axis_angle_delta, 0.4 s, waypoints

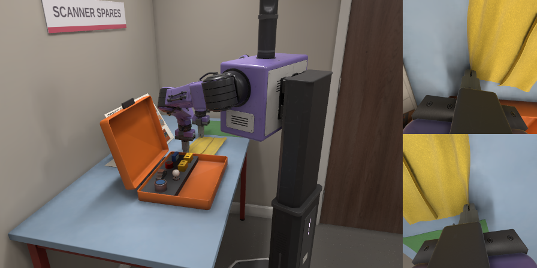R 599 -289 813, 1 0 -100, 94 34 0, 2. L 513 -61 813, 0 0 -100, -94 -34 0, 2. Base. Camera -454 955 1453, 60 -71 -36, -77 -64 -2

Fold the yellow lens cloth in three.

right position: -0.9 -0.4 1.1; rotation: 0.04 1.00 -0.03 0.2; gripper: 0.0
left position: -0.8 -0.3 1.1; rotation: 0.73 0.59 0.34 0.1; gripper: 0.0
base: 0.0 0.0 0.0
